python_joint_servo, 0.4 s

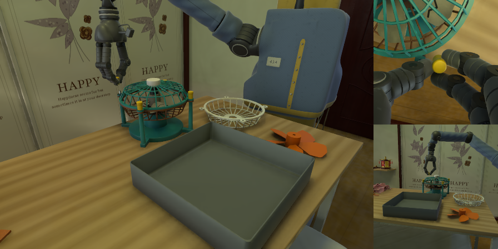R joints 139 43 -133 95 -77 32 128, 786 -402 195, 6 4 -100, 99 9 7, 1, tips 0 -13 177, 15 17 179, -15 4 176. Torso joints 459. Base. Camera 1295 235 384, -75 -51 -43, -56 83 -1
arm.servo_j([2.433, 0.758, -2.327, 1.665, -1.344, 0.554, 2.234])
arm.gripper.move(0.001)
arm.move_thumb(0.000, -0.013, 0.177)
arm.move_index(0.015, 0.017, 0.179)
arm.move_middle(-0.015, 0.004, 0.176)
torso.move(0.459)
base.move(0.000, 0.000, 0.000)

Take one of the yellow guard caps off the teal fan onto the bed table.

arm.servo_j([2.327, 0.604, -2.323, 1.503, -1.265, 0.610, 2.060])
arm.gripper.move(0.000)
arm.move_thumb(0.000, -0.005, 0.174)
arm.move_index(0.015, 0.004, 0.174)
arm.move_middle(-0.015, 0.003, 0.175)
base.move(0.000, 0.000, -0.001)
